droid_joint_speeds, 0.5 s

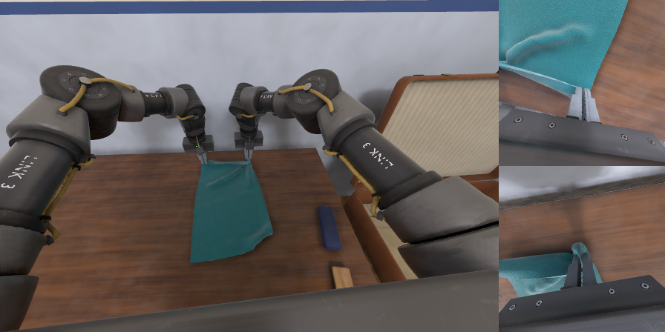R joints 98 -8 -130 49 -61 32 -29, 647 -55 183, 0 1 -100, 4 -100 -1, 4. L joints 100 5 -128 64 -60 25 -26, 638 138 182, 0 -1 -100, -3 100 -1, 4. Torso joints 676. Base. Head -6 49. Camera 128 -8 709, 66 -7 -75, -10 -100 0

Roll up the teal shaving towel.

[0.05, 0.24, 0.24, 0.61, 0.04, -0.52, 0.30, 0.99, 0.03, 0.18, 0.12, 0.50, 0.05, -0.43, 0.27, 0.99, 0.000, 0.000, 0.000, 0.000, 0.00, 0.00]
